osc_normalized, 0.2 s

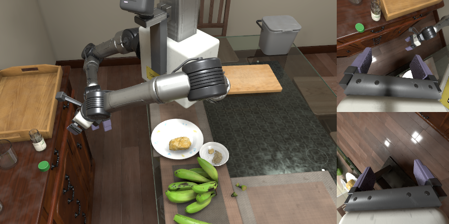R 331 -179 348, 25 51 -82, 20 -86 -47, 94. L 489 24 679, 10 -65 -75, -92 -34 17, 94. Base. Camera 748 713 1391, -50 -50 -71, -72 69 1

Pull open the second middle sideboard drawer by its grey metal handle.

[0.000, 0.000, -0.116, 0.000, 0.000, 0.000, -1.00, 0.001, 0.000, -0.115, 0.000, 0.000, 0.000, -1.00, 0.000, 0.000, 0.000]
